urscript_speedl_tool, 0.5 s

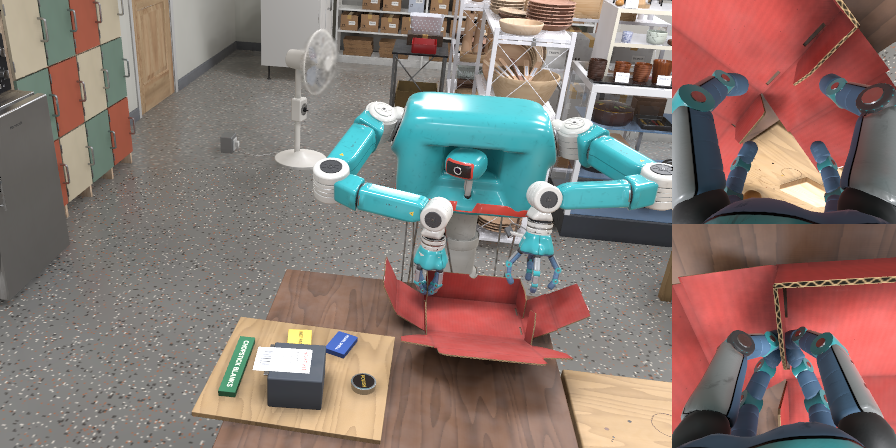R 270 883 1421, 0 100 0, 58 0 -81, 3, tips 0 -8 123, 7 0 122, 0 8 123, -8 0 122. L 512 821 1371, -4 97 -23, 17 23 96, 79, tips 0 46 123, 46 0 123, 0 -46 123, -47 0 123. Base. Camera 940, 2 45 90, 100 -4 0

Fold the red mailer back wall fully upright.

speedl(in_tool([0.000, 0.000, 0.000, 0.00, 0.00, 0.00]), a=5) # right
rq_move(255) # right
set_thumb([0.000, 0.032, -0.031]) # right
set_index([-0.042, 0.000, -0.046]) # right
set_middle([0.000, -0.041, -0.051]) # right
set_ring([0.042, 0.000, -0.042]) # right
speedl(in_tool([0.010, 0.010, 0.033, 0.00, -0.03, -0.11]), a=5) # left
rq_move(94) # left
set_thumb([0.000, 0.000, 0.000]) # left
set_index([0.000, 0.000, 0.000]) # left
set_middle([0.000, 0.000, 0.000]) # left
set_ring([0.000, 0.000, 0.000]) # left
set_base([0.000, 0.000, 0.000])
